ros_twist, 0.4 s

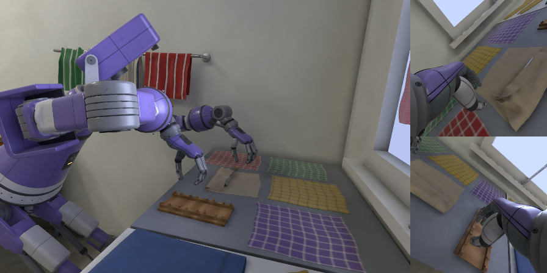R 469 -57 859, 0 0 -100, 99 -15 0, 40, tips 15 19 125, 21 74 125, 4 75 125, -12 75 122. L 638 253 838, 10 -5 -99, -85 51 -11, 37, tips 15 -21 124, 21 -72 125, 4 -73 125, -12 -75 121. Base. Camera 593 -818 1157, -11 97 -21, 99 12 6

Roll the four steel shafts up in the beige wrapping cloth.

right_twist: {linear: {x: 0.000, y: 0.000, z: 0.000}, angular: {x: 0.00, y: 0.00, z: 0.00}}
right_gripper: {position: 0.041}
right_thumb: {thumb_x: 0.000, thumb_y: 0.000, thumb_z: 0.000}
right_index: {index_x: 0.000, index_y: 0.000, index_z: 0.000}
right_middle: {middle_x: 0.000, middle_y: 0.000, middle_z: 0.000}
right_ring: {ring_x: 0.000, ring_y: 0.000, ring_z: 0.000}
left_twist: {linear: {x: -0.048, y: -0.021, z: 0.001}, angular: {x: 0.08, y: 0.14, z: -0.61}}
left_gripper: {position: 0.040}
left_thumb: {thumb_x: 0.000, thumb_y: 0.006, thumb_z: 0.003}
left_index: {index_x: 0.000, index_y: -0.004, index_z: 0.002}
left_middle: {middle_x: 0.000, middle_y: -0.002, middle_z: 0.001}
left_ring: {ring_x: 0.000, ring_y: 0.000, ring_z: 0.000}
cmd_vel: {linear: {x: 0.000, y: 0.000}, angular: {z: 0.000}}
